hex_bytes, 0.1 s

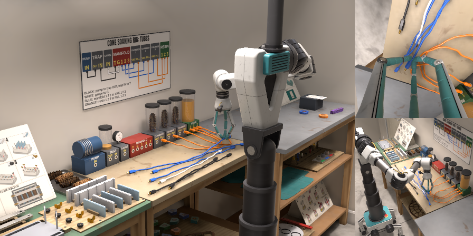R 226 720 2270, 7 100 7, -69 0 72, 0, tips 0 -12 199, 3 1 199, -3 2 196. Base. Camera 1634, 0 26 96, 100 0 0

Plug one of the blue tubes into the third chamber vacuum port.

80289A7EF7BE7E56A0EA080079E82F88084B85877C84384F800800800
